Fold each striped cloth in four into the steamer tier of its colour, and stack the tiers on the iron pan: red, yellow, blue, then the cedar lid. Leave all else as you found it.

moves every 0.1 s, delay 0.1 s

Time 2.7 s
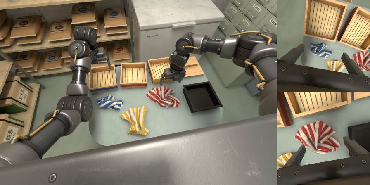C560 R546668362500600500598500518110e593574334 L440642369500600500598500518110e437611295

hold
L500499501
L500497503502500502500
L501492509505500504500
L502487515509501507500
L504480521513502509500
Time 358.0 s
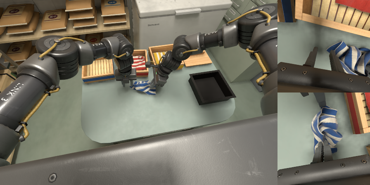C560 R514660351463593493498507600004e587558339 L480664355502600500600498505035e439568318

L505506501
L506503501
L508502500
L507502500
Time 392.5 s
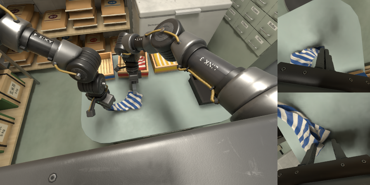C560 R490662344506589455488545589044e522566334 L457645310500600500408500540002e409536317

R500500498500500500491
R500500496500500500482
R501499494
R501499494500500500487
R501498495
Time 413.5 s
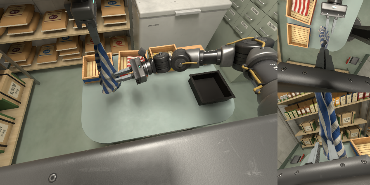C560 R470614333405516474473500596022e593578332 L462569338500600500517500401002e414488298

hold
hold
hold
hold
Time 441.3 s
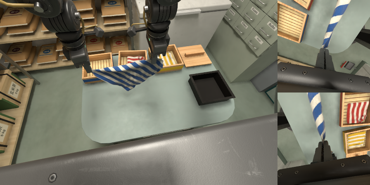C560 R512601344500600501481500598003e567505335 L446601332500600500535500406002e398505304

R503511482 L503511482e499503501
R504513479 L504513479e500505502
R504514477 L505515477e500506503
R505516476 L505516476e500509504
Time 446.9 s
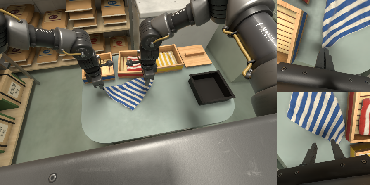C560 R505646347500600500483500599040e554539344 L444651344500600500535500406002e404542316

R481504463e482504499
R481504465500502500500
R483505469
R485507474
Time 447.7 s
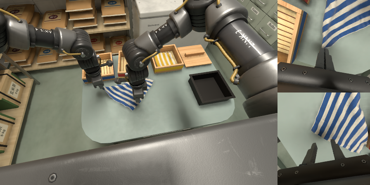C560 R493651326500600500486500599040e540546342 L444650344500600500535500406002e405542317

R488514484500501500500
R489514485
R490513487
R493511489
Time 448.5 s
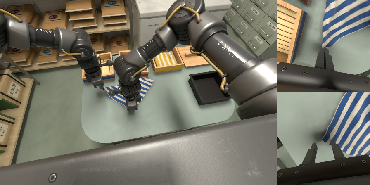C560 R487659318500600500487500599040e532553340 L444650344500600500535500406002e405542317

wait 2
R500503500501500500500
R500507500e495503498
R500512499501499500500
R500513499
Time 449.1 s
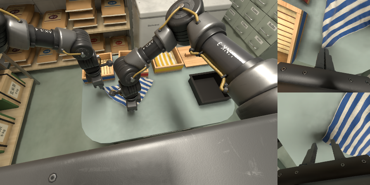C560 R487660317500600501487499599040e531555340 L444650344500600500535500406002e405542317

R500514498501499500500
R501514499501499500500
R500512498
R500509499
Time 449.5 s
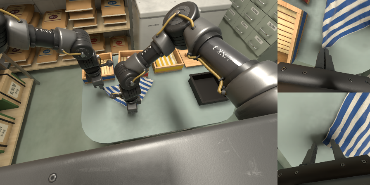C560 R487666317500600502485498599040e530559339 L444650344500600500535500406002e405542316

R500505499
hold
hold
R500500500
R500501500
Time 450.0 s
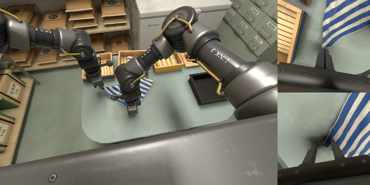C560 R487667317500600502485498599040e530560339 L444650344500600500535500406002e405542317

R500502500
R500502500
R500502500
R500502500
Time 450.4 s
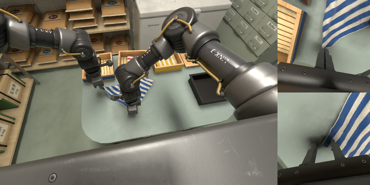C560 R487668317500600502485498599040e530561338 L444650344500600500535500406002e405542316

R500502500
R500502500
R500502500501500500493
R500502501
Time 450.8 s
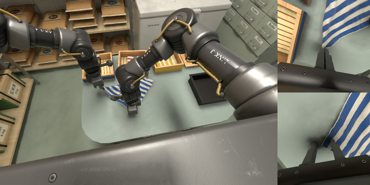C560 R487669317500600502485498599040e530561338 L444650344500600500535500406002e405542317

R500502502500500500486
R500501503
R500502504499500500490
R500502505500500500490
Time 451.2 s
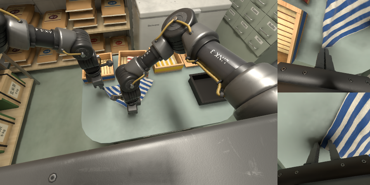C560 R487669318499600503485497599016e530561339 L444650344500600500535500406002e405542317

R500502504500500500495
R500502504
R500502504500500500496
R499502504
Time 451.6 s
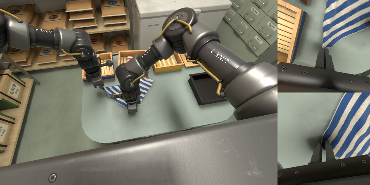C560 R487669320499600503485497599005e530561339 L444650344500600500535500406002e405542317

R499502504499500500495
R500501504
R500502504
R500502503
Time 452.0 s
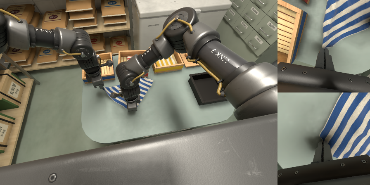C560 R487669321499600502485498599002e531561339 L444650344500600500535500406002e405542317

hold
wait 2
R501497501499500499500 L500498500
R502491502499501499500 L500496500499499500500
R502485502499502499500 L500493500
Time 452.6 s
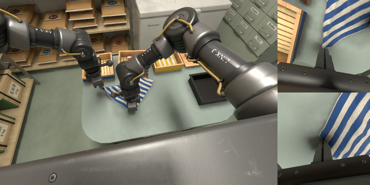C560 R487668321500600501485499599002e531560339 L444650344500600500535500406002e404542317

R502481502499502500500 L500491499500498500500
R503478501499502500500 L500489498500498500500
R504476502500503500500 L500489498500497500500
R503475502500503500500 L500488498e500489499
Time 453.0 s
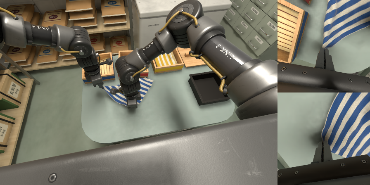C560 R488662322500600501488499599002e533556340 L444647344500600500537500407002e404540316

R503475503500504500500 L500488498500497500500
R504475504500505500500 L500486498500497500500
R505474506500506500500e509477503 L501485498500495500500
R507473508500507499500 L501482498500494500500
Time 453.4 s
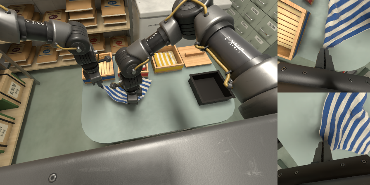C560 R489652323500600501493499600002e536549341 L444643343500600500541500409002e403536316

R507471510500509500500 L501480498500492500500
R508471512500511500500 L501478498500492500500
R509470515500512500500 L501477498499491501500
R509470516500513500500 L502477498499490500500
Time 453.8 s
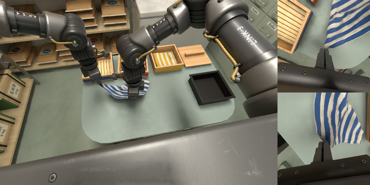C560 R492642327500600501504499600002e540540342 L445635342500600500549500413002e402531314

R508470517500513500500 L502476498500490500500
R508471517500513500500 L502477498500490500500e499484496
R507473517500512500500 L502477499500490500500e501483496
R506474517500511500500e513479498 L503479500500491500500
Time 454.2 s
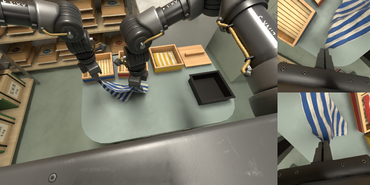C560 R495629334500600501522499597002e549530342 L445625342500600500561500421002e401524313

R506477516500510500500e509481497 L503480500500492500500
R505478516500509500500 L503482501500493500500
R505480515500509500500 L503483502500493500500
R504480516500508500500 L503484503500493500500
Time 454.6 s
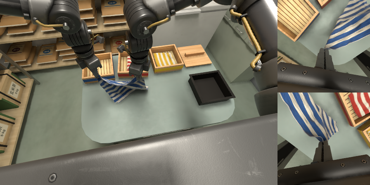C560 R497620340500600501535499594002e552523342 L446618342500600500569500427002e401519311

R504480518500508500500 L503484504500493500500
R504480518500507500500 L503483505500493500500
R504481518500508500500 L503483505500493500500
R503482517500507500500 L503485505500494500500
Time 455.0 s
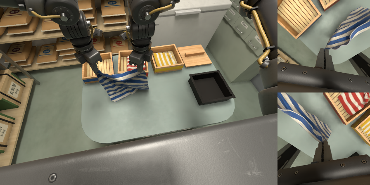C560 R499613346500600501544499590002e555519340 L447611343500600500575500434002e402516311

R502484517500507500500 L503486505500495500500
R502486515500506500500 L503487505500495500500
R502488514500505500500 L503489504500495500500
R502490511500504500500 L502492503
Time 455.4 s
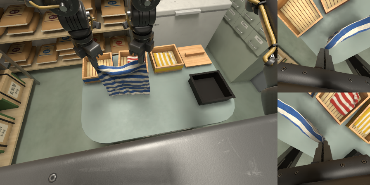C560 R500607353500600500552500585002e556516340 L449606345500600500580500440002e403514310

R501492508500503500500 L501494503500498500500
R500495504 L501496502
L500498501500499500500
hold
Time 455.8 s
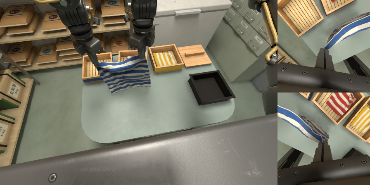C560 R500604355500600500555500584002e556515339 L449604346500600500581500442002e404513310

hold
hold
hold
hold
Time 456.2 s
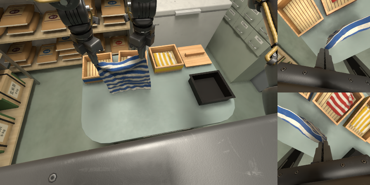C560 R500604355500600500555500584002e556515339 L449604346500600500581500442002e404513310

hold
hold
hold
hold
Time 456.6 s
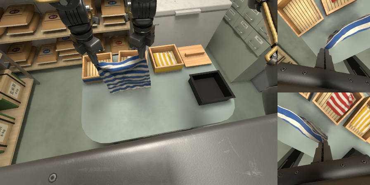C560 R500604355500600500555500584002e556515339 L449604346500600500581500442002e404513310

hold
hold
hold
hold
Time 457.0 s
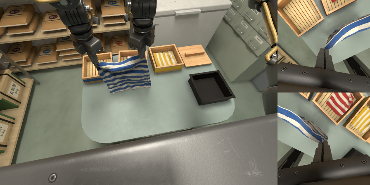C560 R500604355500600500555500584002e556515339 L449604346500600500581500442002e404513310

hold
hold
hold
hold
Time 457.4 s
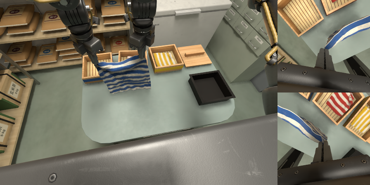C560 R500604355500600500555500584002e556515339 L449604346500600500581500442002e404513310

hold
hold
hold
hold
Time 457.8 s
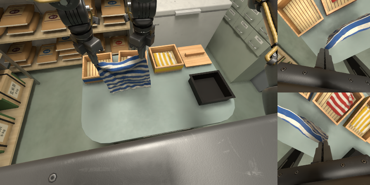C560 R500604355500600500555500584002e556515339 L449604346500600500581500442002e404513310

hold
hold
hold
hold
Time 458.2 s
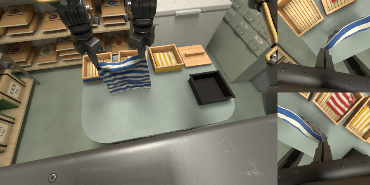C560 R500604355500600500555500584002e556515339 L449604346500600500581500442002e404513310

hold
hold
hold
hold
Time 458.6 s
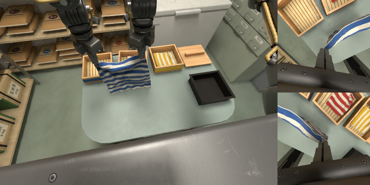C560 R500604355500600500555500584002e556515339 L449604346500600500581500442002e404513310

hold
hold
hold
hold
